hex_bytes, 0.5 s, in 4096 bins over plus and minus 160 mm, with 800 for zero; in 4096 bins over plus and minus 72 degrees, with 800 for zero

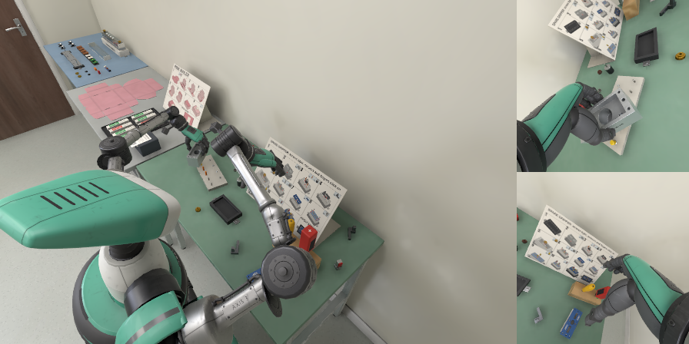R -2 621 616, 0 100 0, 83 0 56, 96, tips 15 -12 123, 21 106 124, 4 106 125, -13 107 122, -28 104 102. L -310 905 1075, -1 100 0, -97 -1 26, 50, tips 15 -13 125, 20 -78 125, 4 -78 126, -13 -78 121, -28 -78 109. Base. Camera 1036, -1 70 72, 100 1 0

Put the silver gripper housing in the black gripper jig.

7FC802801800800800000800800800800800800800800800800800800800800800800800800800800800A1D8008008008008008008008008008008008008008008008B36348AC
